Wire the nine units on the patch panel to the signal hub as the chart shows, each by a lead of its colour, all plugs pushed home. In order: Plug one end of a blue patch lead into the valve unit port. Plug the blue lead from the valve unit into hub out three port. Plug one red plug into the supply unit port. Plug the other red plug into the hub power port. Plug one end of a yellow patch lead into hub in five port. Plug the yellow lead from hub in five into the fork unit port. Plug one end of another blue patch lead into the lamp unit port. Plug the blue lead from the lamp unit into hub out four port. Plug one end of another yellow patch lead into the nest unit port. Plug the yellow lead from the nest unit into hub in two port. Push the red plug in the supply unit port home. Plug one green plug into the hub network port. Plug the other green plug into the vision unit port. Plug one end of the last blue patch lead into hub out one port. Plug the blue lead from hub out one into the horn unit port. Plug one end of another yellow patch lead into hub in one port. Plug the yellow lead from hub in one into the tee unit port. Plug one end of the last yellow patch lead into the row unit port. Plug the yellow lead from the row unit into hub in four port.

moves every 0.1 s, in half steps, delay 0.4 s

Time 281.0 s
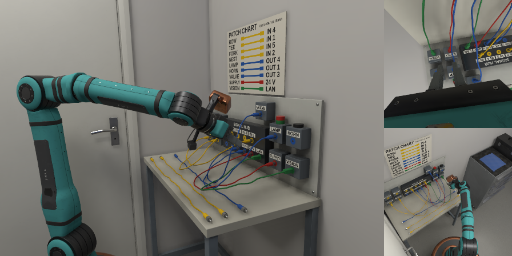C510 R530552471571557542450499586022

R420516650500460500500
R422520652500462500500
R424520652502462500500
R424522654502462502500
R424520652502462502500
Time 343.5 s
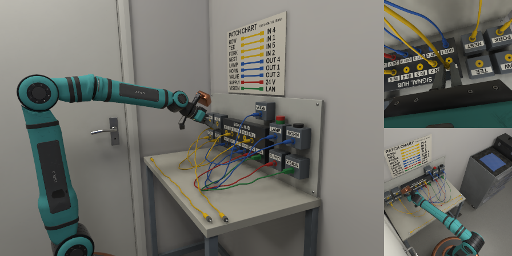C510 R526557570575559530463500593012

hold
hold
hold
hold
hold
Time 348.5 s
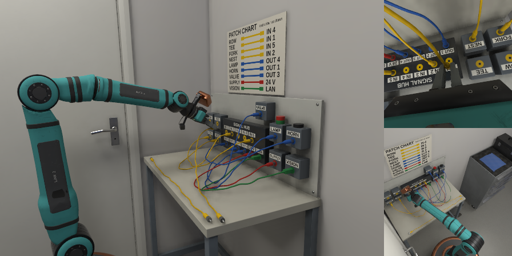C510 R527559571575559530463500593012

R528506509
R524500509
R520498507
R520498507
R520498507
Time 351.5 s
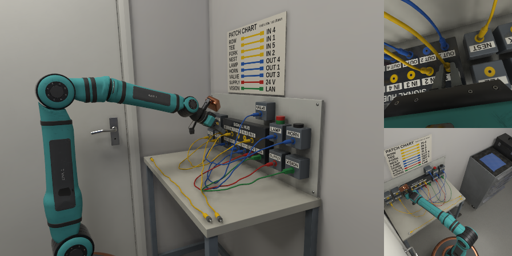C510 R537564575574560530463500593012

hold
hold
hold
hold
hold
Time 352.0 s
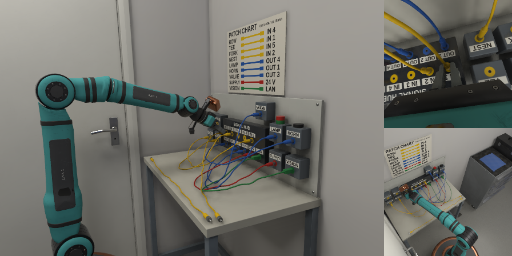C510 R537564575574560530463500593012

hold
hold
hold
hold
hold
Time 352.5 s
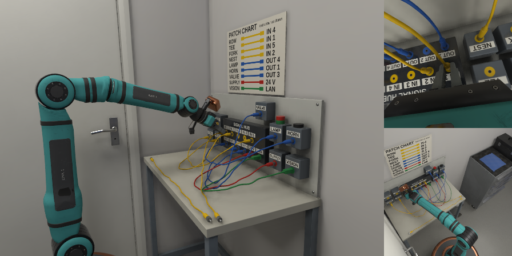C510 R537564575574560530463500593012

hold
hold
hold
hold
hold
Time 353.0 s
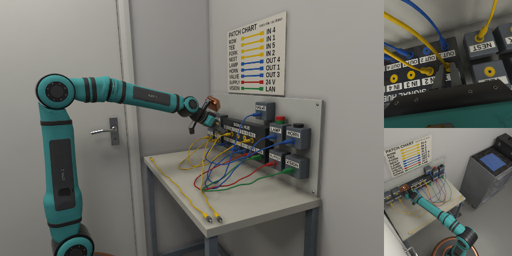C510 R537564575574560530463500593012

hold
hold
hold
hold
hold
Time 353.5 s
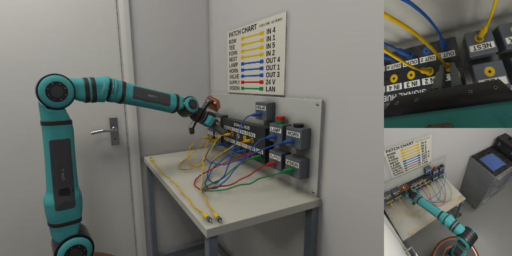C510 R537564575574560530463500593012

hold
hold
hold
hold
hold
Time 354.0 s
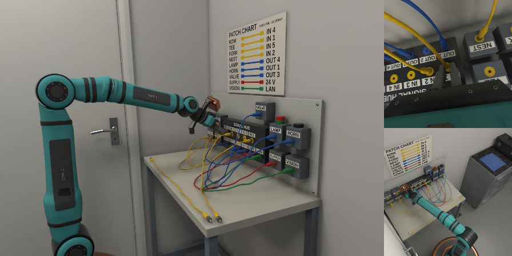C510 R537564575574560530463500593012

hold
hold
hold
hold
hold
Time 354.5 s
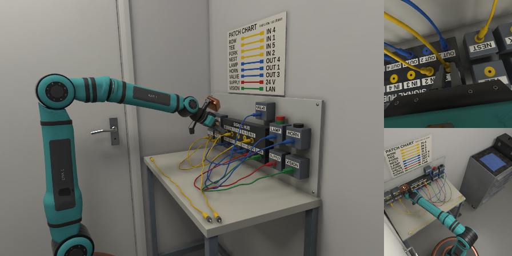C510 R537564575574560530463500593012

hold
hold
hold
hold
hold
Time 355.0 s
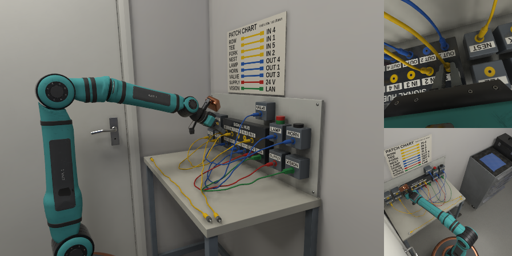C510 R537564575574560530463500593012

hold
hold
hold
hold
hold
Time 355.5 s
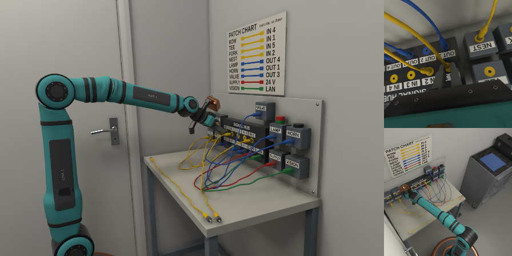C510 R537564575574560530463500593012

hold
hold
hold
hold
hold
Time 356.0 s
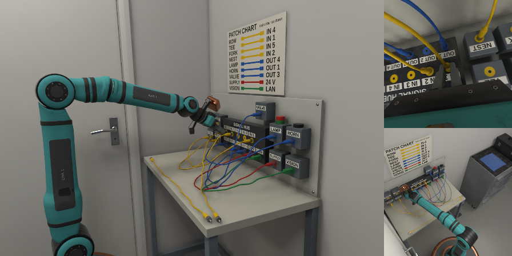C510 R537564575574560530463500593012

hold
hold
hold
hold
hold
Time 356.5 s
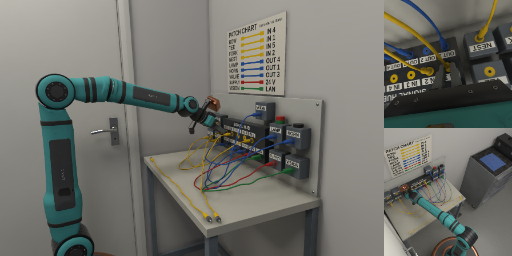C510 R537564575574560530463500593012

hold
hold
hold
hold
hold
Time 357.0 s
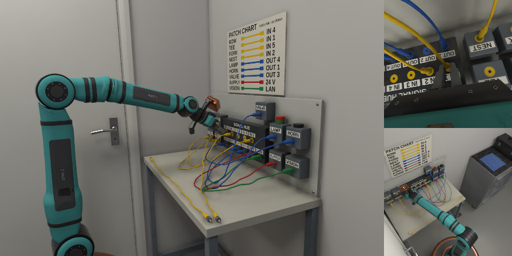C510 R537564575574560530463500593012

hold
hold
hold
hold
hold
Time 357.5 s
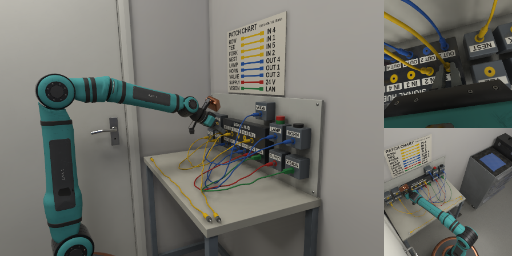C510 R537564575574560530463500593012

hold
hold
hold
hold
hold
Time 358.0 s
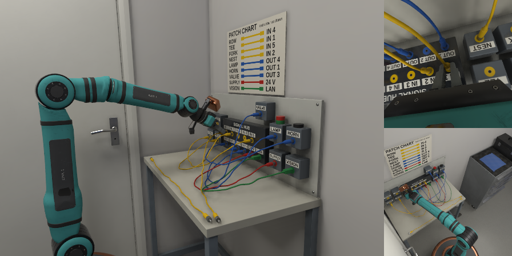C510 R537564575574560530463500593012

hold
hold
hold
hold
hold
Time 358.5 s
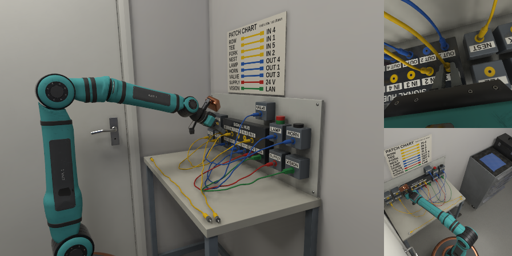C510 R537564575574560530463500593012

hold
hold
hold
hold
hold
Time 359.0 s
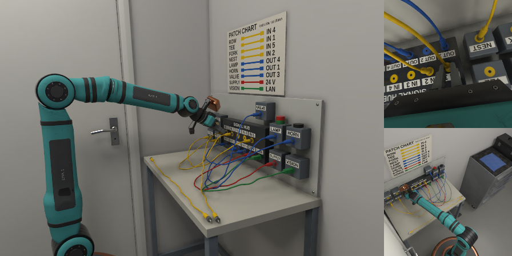C510 R537564575574560530463500593012

hold
hold
hold
hold
hold
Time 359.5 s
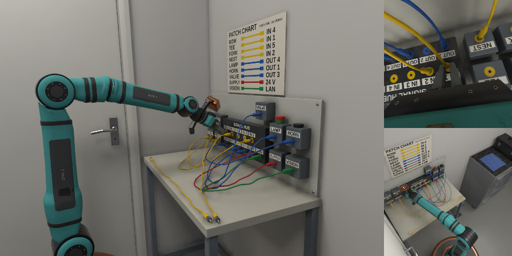C510 R537564575574560530463500593012

hold
hold
hold
hold
hold
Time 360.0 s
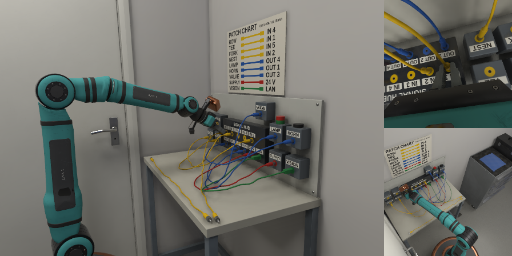C510 R537564575574560530463500593012

hold
hold
hold
hold
hold
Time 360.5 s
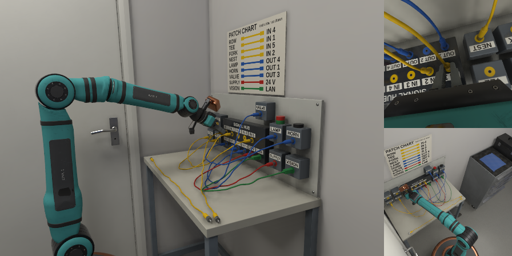C510 R537564575574560530463500593012

hold
hold
hold
hold
hold
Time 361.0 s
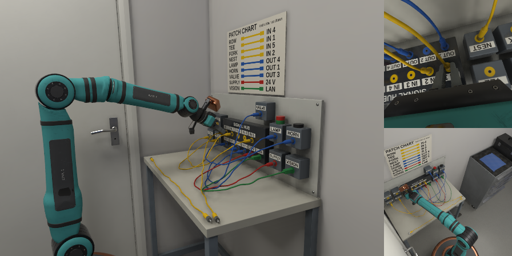C510 R537564575574560530463500593012

hold
hold
hold
hold
hold
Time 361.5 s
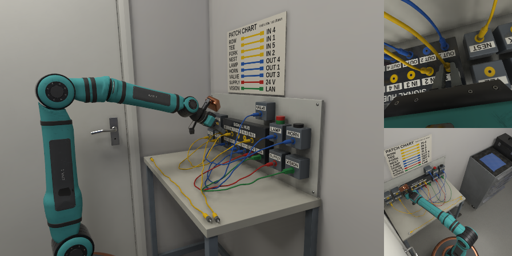C510 R537564575574560530463500593012

hold
hold
hold
hold
hold
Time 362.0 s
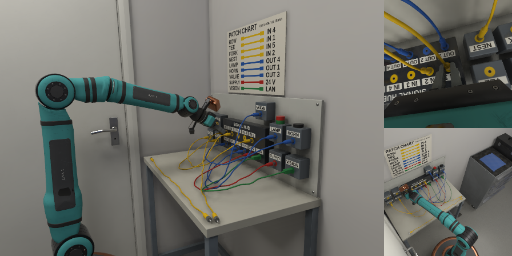C510 R537564575574560530463500593012

hold
hold
hold
hold
hold
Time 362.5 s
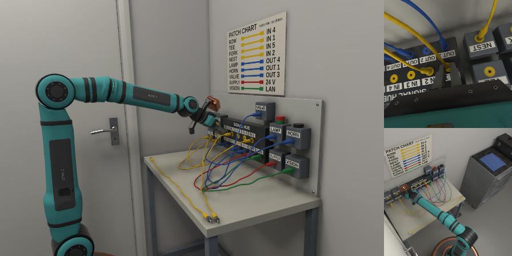C510 R537564575574560530463500593012

hold
hold
hold
hold
hold
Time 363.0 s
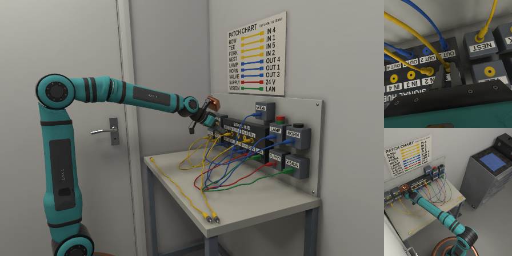C510 R537564575574560530463500593012

hold
hold
hold
hold
hold
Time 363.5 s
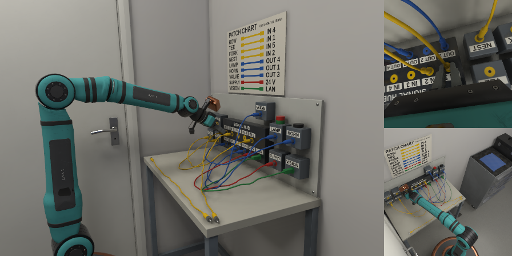C510 R537564575574560530463500593012

hold
hold
hold
hold
hold
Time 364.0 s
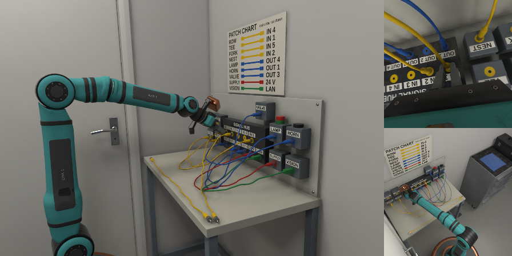C510 R537564575574560530463500593012

hold
hold
hold
hold
hold
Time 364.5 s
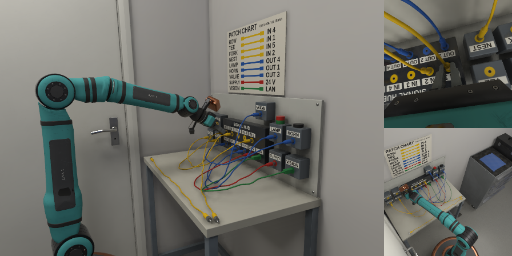C510 R537564575574560530463500593012

hold
hold
hold
hold
hold
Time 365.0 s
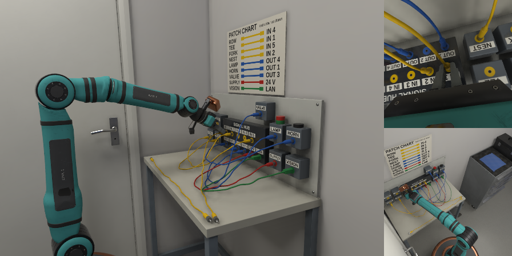C510 R537564575574560530463500593012

hold
hold
hold
hold
hold
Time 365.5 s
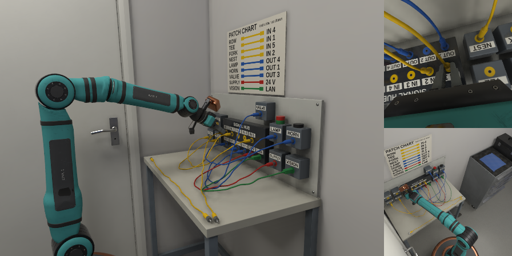C510 R537564575574560530463500593012

hold
hold
hold
hold
hold
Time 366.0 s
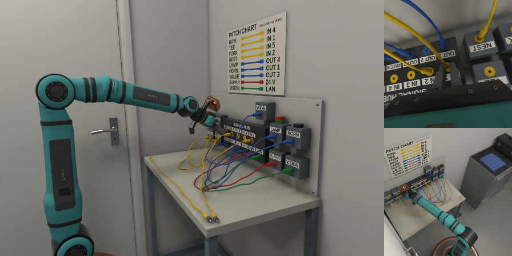C510 R537564575574560530463500593012

hold
hold
hold
hold
hold
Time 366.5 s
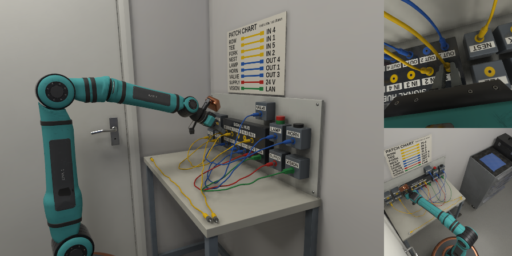C510 R537564575574560530463500593012

hold
hold
hold
hold
hold
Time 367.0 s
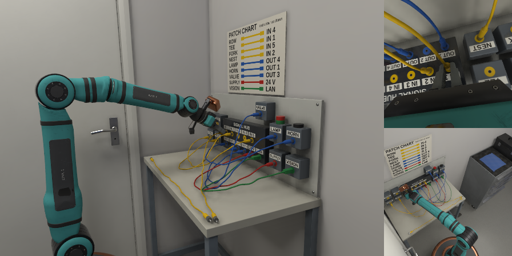C510 R537564575574560530463500593012

hold
hold
hold
hold
hold
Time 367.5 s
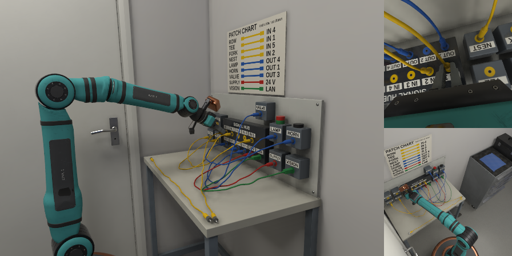C510 R537564575574560530463500593012

hold
hold
hold
hold
hold
